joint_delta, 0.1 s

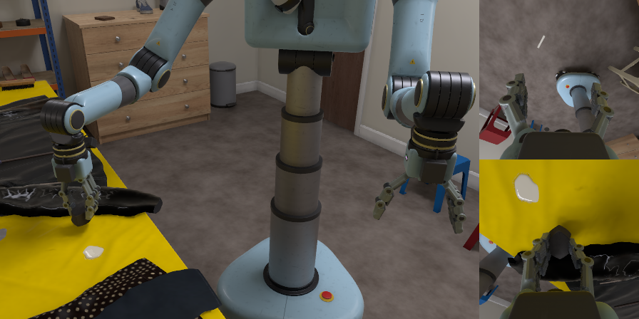R joints 17 27 74 26 -91 -16, 450 -454 764, 0 0 -100, 16 -99 0, 30. L joints 26 0 90 0 -115 0, 499 241 878, 0 0 -100, 0 -100 0, 104. Torso joints 496. Camera 1151 78 1304, -87 -20 -45, -22 97 0

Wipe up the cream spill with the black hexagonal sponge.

R546455452451503494499 L500501501501500500500
